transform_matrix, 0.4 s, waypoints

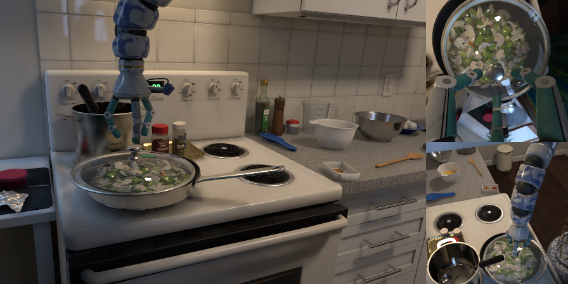R 848 -348 167, 0 0 -100, 31 95 0, 58, tips 0 -37 146, 32 19 147, -32 19 147. Camera 384 403 402, 31 -91 -28, -94 -33 5
matrix: -0.952 0.305 -0.004 0.848 0.305 0.952 0.001 -0.348 0.004 0.000 -1.000 0.167; gripper: 0.058; thumb: 0.000 -0.037 0.146; index: 0.032 0.019 0.147; middle: -0.032 0.019 0.147

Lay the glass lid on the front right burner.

matrix: -0.952 0.305 -0.002 0.845 0.305 0.952 0.001 -0.352 0.002 0.001 -1.000 0.124; index: 0.032 0.019 0.146; middle: -0.032 0.019 0.146
